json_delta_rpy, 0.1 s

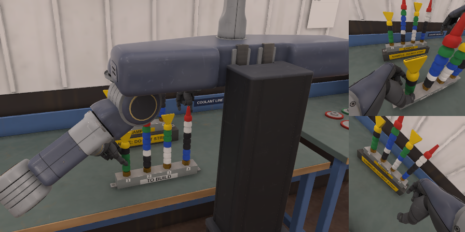R 540 -107 1055, 0 1 -100, 99 17 0, 40, tips 15 9 125, 15 84 125, 6 43 74, -10 40 66, -21 39 60. L 396 184 960, -5 -63 -77, -100 8 0, 27, tips 15 -18 124, 15 -76 126, 6 -44 75, -10 -41 65, -21 -39 59. Base. Camera -575 363 1555, 86 -33 -40, -35 -94 2

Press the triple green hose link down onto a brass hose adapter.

{"right": {"position": {"x": 0.1, "y": -0.6, "z": -1.0}, "rotation": {"roll": -0.2, "pitch": 0.1, "yaw": -0.3}, "grip": 0.42}, "left": {"position": {"x": -0.2, "y": -0.5, "z": -0.3}}}
